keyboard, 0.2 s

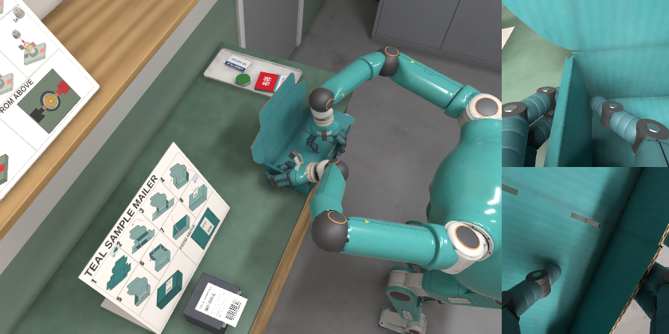R 214 1173 877, 19 98 -4, 97 -19 -13, 53, tips 0 -34 145, 12 37 147, -12 35 147. L 27 1176 788, -77 53 35, 52 20 83, 13, tips 0 13 146, 12 -18 146, -12 -14 146. Base. Camera 1199, -3 82 57, 100 4 0

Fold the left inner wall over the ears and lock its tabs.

R> z2 L> r8 s3 q2 l7 x3 index 0 2 0 middle 0 3 -1
